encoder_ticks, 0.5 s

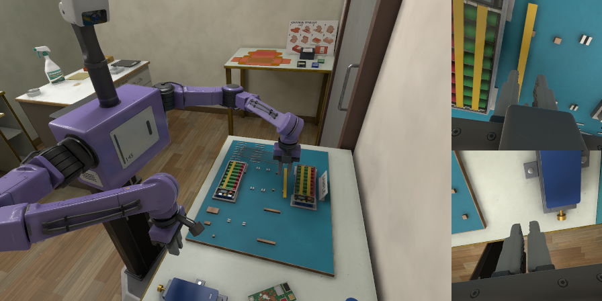R joints 130 61 52 123 76 95 17, 422 -240 131, 0 0 -100, 14 -99 0, 10. L joints 83 38 97 74 -60 -111 -5, 604 229 75, 0 0 -100, -98 -22 0, 22. Torso joints 807. Base. Camera 730 -516 723, -36 72 -59, 91 42 -5
3528,2746,2640,3443,2913,3127,2242,10,2991,2477,3155,2890,1365,780,1989,22,807,0,0,2048

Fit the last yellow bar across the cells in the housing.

3528,2747,2640,3444,2913,3127,2242,10,2958,2459,3141,2851,1316,841,1940,22,807,0,0,2048
